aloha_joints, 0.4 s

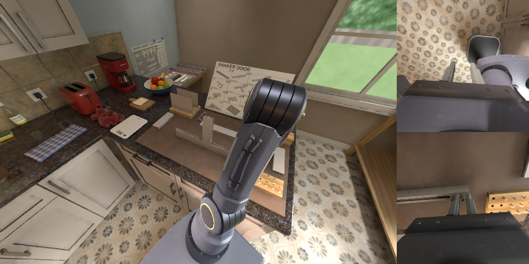R joints 18 3 -55 113 -5 46 5, 153 -534 1001, 0 0 -100, -97 -25 0, 14. L joints -9 -31 -15 127 -28 82 0, 200 329 1127, 0 0 -100, 0 -100 0, 36. Torso joints 576. Base. Head -46 45. Camera 27 -59 1593, 49 -51 -70, -72 -69 0
[-0.161, -0.535, -0.265, 2.212, -0.487, 1.437, -0.007, 0.33, 0.321, 0.053, -0.959, 1.980, -0.081, 0.794, 0.090, 0.13, 0.576, 0.000, 0.000, 0.000, -0.803, 0.781]

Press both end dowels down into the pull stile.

[-0.161, -0.535, -0.265, 2.212, -0.487, 1.437, -0.007, 0.33, 0.277, 0.006, -0.929, 1.959, -0.158, 0.853, 0.194, 0.13, 0.576, 0.000, 0.000, 0.000, -0.802, 0.781]
